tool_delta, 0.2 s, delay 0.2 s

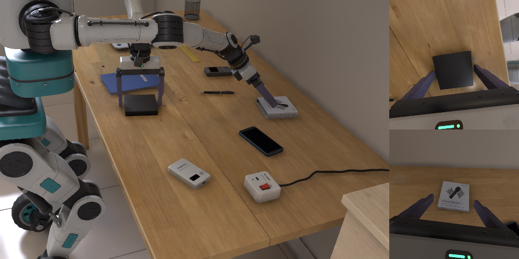R 305 749 1379, 65 74 15, 22 0 -98, 128. L -134 796 1347, 0 100 1, -98 0 -18, 125. Base. Camera 817, 4 55 83, 100 -7 0

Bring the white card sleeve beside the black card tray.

R479503541499500501500 L466491454502508495460 B500500500
